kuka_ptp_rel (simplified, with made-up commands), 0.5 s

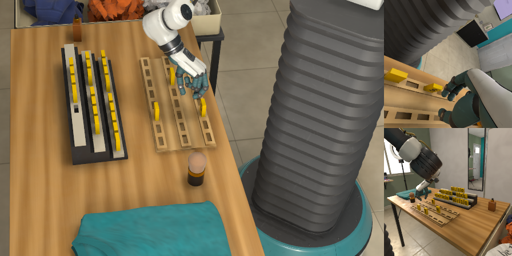R joints -7 44 103 82 -86 -104, 322 -329 99, 23 6 -97, -30 95 -1, 21, tips 15 29 124, 24 64 125, 6 65 125, -10 40 66, -21 39 60. Torso joints 437. Base. Camera 1541 267 1322, -64 -30 -71, -48 87 6

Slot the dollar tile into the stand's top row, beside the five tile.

PTP_REL {A1 2.08, A2 -8.36, A3 -0.20, A4 -7.48, A5 -13.59, A6 -13.59}
